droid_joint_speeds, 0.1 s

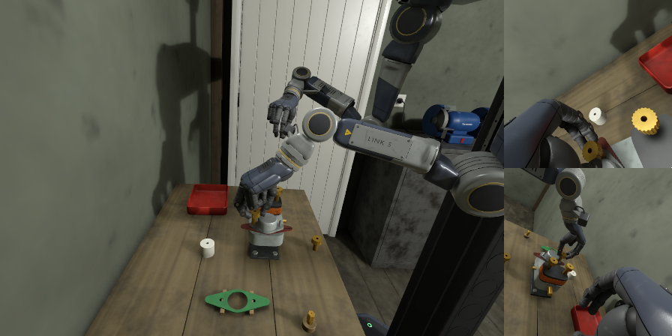R joints 45 12 -6 100 60 -110 -76, 395 -259 223, 16 26 -95, 48 82 31, 29, tips 15 25 124, 24 69 125, 6 68 125, -10 41 66, -21 39 60. L joints -64 16 42 87 -28 -66 30, 488 35 115, 0 0 -100, -99 -11 0, 18, tips 15 -31 124, 23 -64 125, 6 -64 124, -9 -41 57, -21 -41 52. Torso joints 780. Base. Camera 534 518 430, -6 -92 -39, -100 4 6

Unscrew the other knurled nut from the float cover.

[0.00, 0.00, 0.00, 0.00, 0.00, 0.00, 0.00, 0.70, 0.000, 0.000, 0.000, 0.000, 0.000, 0.000, 0.000, 0.000, 0.000, 0.000, 0.000, 0.000, 0.000, 0.000, 0.000, -0.02, 0.67, 0.02, -0.73, -1.28, -0.79, 2.05, 0.97, 0.000, 0.000, 0.000, 0.000, 0.000, 0.000, 0.000, 0.000, 0.000, 0.000, 0.000, 0.000, 0.000, 0.000, 0.000, 0.000, 0.000, 0.000, 0.00]
